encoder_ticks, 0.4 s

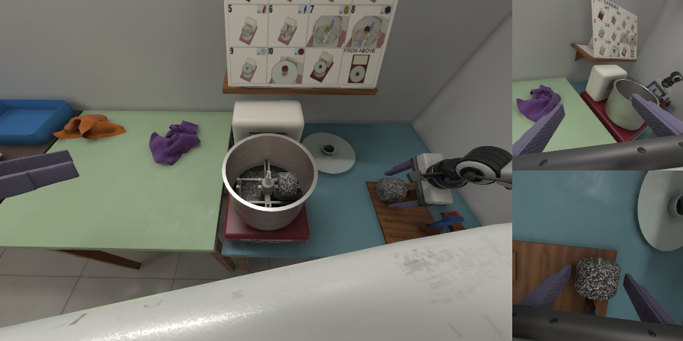R joints 79 99 -112 112 -115 44 -51, 350 -520 56, 31 -8 -95, 92 -24 32, 100. L joints -19 49 43 125 -65 73 -16, 388 276 345, 51 -79 -34, -66 -62 42, 128. Torso joints 376. Base. Camera 141 -14 594, 56 -11 -82, -19 -98 0
2943,3175,779,3320,742,2544,1464,100,1832,2609,2533,3474,1304,2877,1865,128,376,0,0,2048

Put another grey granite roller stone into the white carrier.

2939,3172,775,3320,729,2534,1477,48,1833,2610,2533,3473,1304,2877,1865,128,376,0,0,2048
